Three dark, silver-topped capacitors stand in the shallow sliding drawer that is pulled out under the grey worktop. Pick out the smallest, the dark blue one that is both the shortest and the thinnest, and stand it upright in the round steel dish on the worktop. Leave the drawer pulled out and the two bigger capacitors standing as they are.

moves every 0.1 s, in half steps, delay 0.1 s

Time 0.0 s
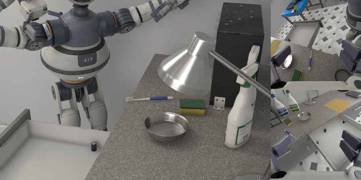C527 R428609586561551439425512435120e340617603 L525610634426555461484542589120e557611715

hold
R506504492498498500500
R515510478496494498500
R525518463492488498500
R531526449490484498500
R541536437484480496500
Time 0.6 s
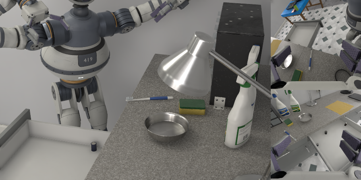C527 R432611580565548441429510430120e340620602 L525610634426555461484542589120e557611715

R550546427480478494500
R552558423476476493500
R550566429474476493500
R548576435472478491500
R543582443474480491500
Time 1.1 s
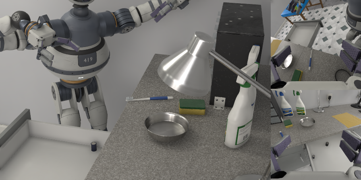C527 R444625562578535448445498417120e338629602 L525610634426555461484542589120e557611715

R541590447476478493500
R539590453476478495500
R539594459474474495500
R537594465474472495460
R529580475478470499460
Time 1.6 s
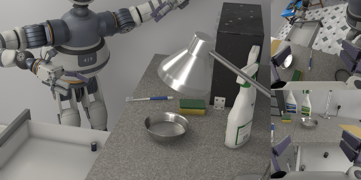C527 R455648550589520459463481409120e341634598 L525610634426555461484542589120e557611715

R518558484482472502460
R510538486484476502500e531464475
R510538490486472506500e537458473
R510540492486466512460e551450467
R510548500489460522460
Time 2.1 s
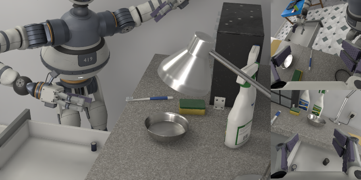C527 R460661546597517481487466407080e349629591 L525610635426555461484542589120e557611715

R508542504491458528460e581434464
R504538504495458532460e591428470
R504534504499460534460e605432474
R504532504501462536479e615444479
R504530504499464536500e620456485
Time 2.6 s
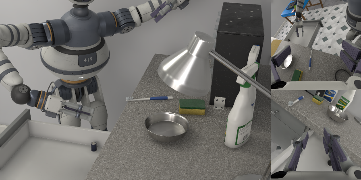C527 R461671547590540515530464412040e370613583 L525610634426555461484542589120e557611715

R504532504501464536500e624478487
R506532504501464536500e620498491
R506534506501464538500e620518491
R504532506501462538500e614532499
R502536508501462536500e604554496
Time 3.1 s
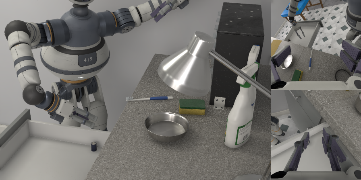C527 R461679548564566540567480428035e400609580 L525610634426555461484542589120e557611715

R504530506501464532500e590568502
R504532508501470528500e574576502
R506532510502478520500e548564501
R506532510502488510500e524544501
R502526506500496504500
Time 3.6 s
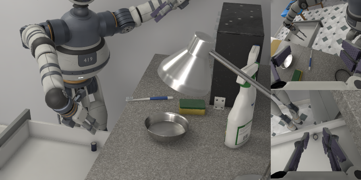C527 R462687549533577554586499448035e421624581 L525610634426555461484542589120e557611715

R502514502
R500510502500500500500
hold
hold
hold
R502520500502502500500
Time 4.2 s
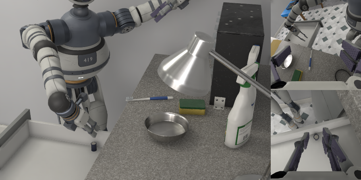C527 R462690550532578554586500449035e422627581 L525610634426555461484542589120e557611715

R504542500504504498500
R506562502506504498500
R506566504504504498500
R506560508502504498500
R506546506
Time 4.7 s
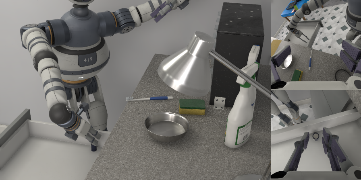C527 R463701551534576556585501447035e422638580 L525610634426555461484542589120e557611715

R504530504
R502518502
R502508500
hold
hold
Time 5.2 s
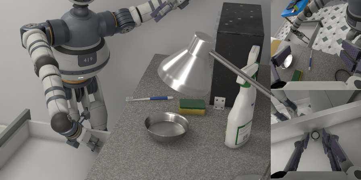C527 R464708552535575556584500446035e422643580 L525610634426555461484542589120e557611715

R500498500500500500479
hold
hold
hold
hold
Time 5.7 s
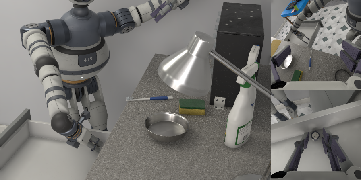C527 R464708552535575556584500446034e422643580 L525610634426555461484542589120e557611715

hold
hold
R500500500500500500493
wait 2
R498492498
R498482496
R496466494
R494452492
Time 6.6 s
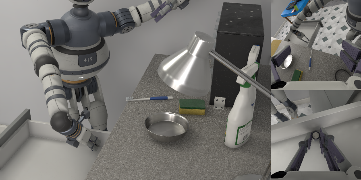C527 R464706551535575555584500446020e422642580 L525610634426555461484542589120e557611715

R492434488500508500500
R490422486500516500500
R492414484500526500500
R494414484500534500500
R502414484500538500500
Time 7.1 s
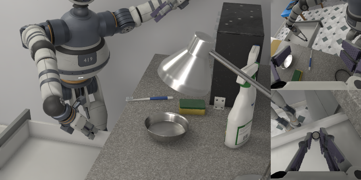C527 R462689548541575551578500438020e420625580 L525610634426555461484542589120e557611715

R510416482500538500500e479418522
R524420481500538500500
R536424479500540500500
R550432479500540500500
R562444479500540500500
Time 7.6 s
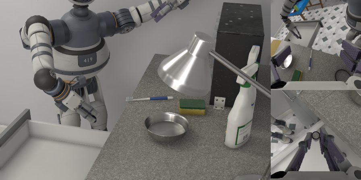C527 R466668543556576534552500415020e417604586 L525610634426555461484542589120e557611715

R572460482500540500500
R580472482500540498500
R584484484498540498500
R586492486498540498500
R588496486498542498500
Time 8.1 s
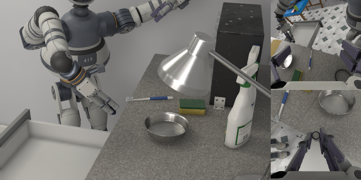C527 R485658539564576513520501402020e425599593 L525610634426555461484542589120e557611715

R588500486498542498500
R586502486498540500500
R586502486498540500500
R586500486498540500500
R586502486498540498500
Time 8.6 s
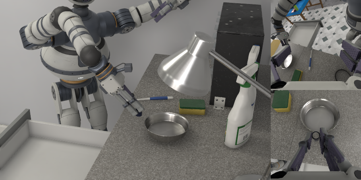C527 R507658536564576490484500401020e438602600 L525610634426555461484542589120e557611715

R576504488498534498500
R562508491498528498500
R546508495498520498500
R532508497498512498500
hold
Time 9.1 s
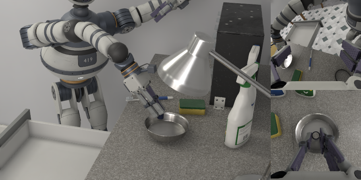C527 R524659533559576472457500410020e448616602 L525610634426555461484542589120e557611715

R504504498500502500500
hold
hold
R500500500
hold
hold
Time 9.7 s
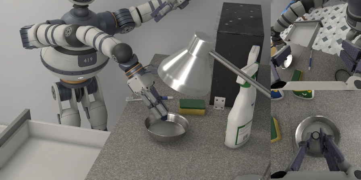C527 R526659533558576470455500411020e448619601 L525610634426555461484542589120e557611715

hold
R498512500
R498524498
R500532498
R500534498
R500528500498500498500
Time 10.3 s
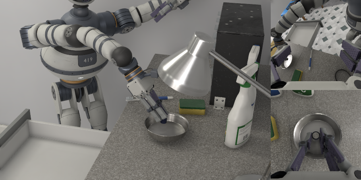C527 R526664533558576471455500411020e449619602 L525610634426555461484542589120e557611715

R500524500
R500516500
R500510500
hold
hold
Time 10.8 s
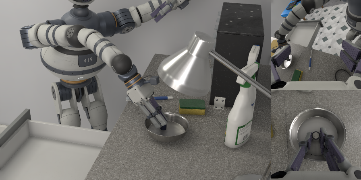C527 R526669533559575470455500411020e450620602 L525610634426555461484542589120e557611715

R500502500
R500504500500500500517
hold
hold
hold
hold
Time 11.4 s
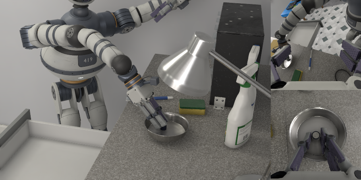C527 R526670533559575470455500411033e450620603 L525610634426555461484542589120e557611715

hold
R500496500
R498488502
R494474502e490476500
R488456506e488458502
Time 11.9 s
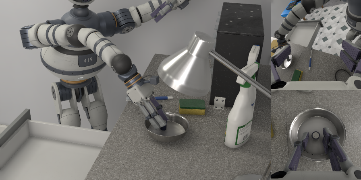C527 R526668533559575470455500411037e450619603 L525610634426555461484542589120e557611715

R480438508500500500540e484442508
R466432517502500502540
R453422525500500502540
R441442531500500500540e465404541 Le500500500
R439466533502500500540e455416533
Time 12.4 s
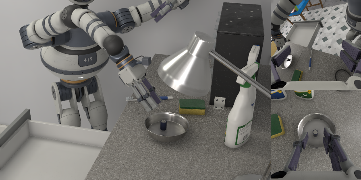C527 R518652537559575469455499411048e445602608 L525610634426555461484542589120e557611715

R447484529502500502540
R464492521502500502540
R480496510502500502536
hold
hold
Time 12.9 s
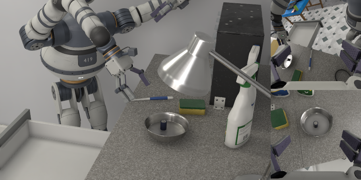C527 R508648542559575470455500411120e437588614 L525610635426555461484542589120e557611715

R500502500500500500500
R500500502
hold
hold
hold
